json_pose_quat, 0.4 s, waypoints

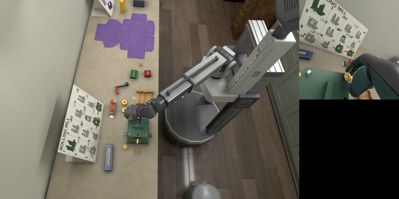R 652 374 176, -2 1 -100, 87 -50 -2, 24, tips 15 28 122, 23 68 122, 6 66 122, -8 29 71, -16 30 61. Base. Camera 623 870 1370, -7 -47 -88, -100 3 6
{"arm": {"position": [0.652, 0.374, 0.176], "rotation": [0.006, -0.866, -0.500, 0.005], "gripper": 0.024, "thumb": [0.015, 0.028, 0.122], "index": [0.023, 0.068, 0.122], "middle": [0.006, 0.066, 0.122], "ring": [-0.008, 0.029, 0.071], "little": [-0.016, 0.030, 0.061]}, "base": [0.000, 0.000, 0.000]}

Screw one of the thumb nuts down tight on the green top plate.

{"arm": {"rotation": [0.006, -0.554, -0.833, 0.006], "gripper": 0.026, "thumb": [0.015, 0.026, 0.122], "index": [0.023, 0.067, 0.122], "middle": [0.006, 0.069, 0.122], "ring": [-0.008, 0.030, 0.073], "little": [-0.016, 0.030, 0.063]}}
